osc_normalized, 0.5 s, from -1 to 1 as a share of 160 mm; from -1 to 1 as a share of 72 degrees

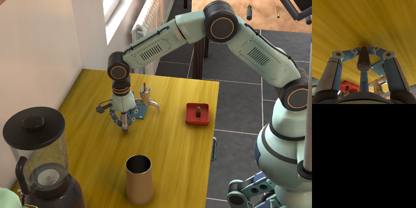R 537 145 944, -1 0 -100, 35 -94 0, 18, tips 0 -16 146, 15 8 146, -15 9 146. Base. Camera 170 1170 1906, 18 -76 -63, -97 -22 -1

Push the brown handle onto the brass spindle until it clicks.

[0.000, 0.000, 0.148, 0.000, 0.000, -0.028, 0.96, 0.000, -0.012, 0.007, 0.006, 0.007, 0.011, -0.009, 0.008, 0.012, 0.000, 0.000, 0.000]
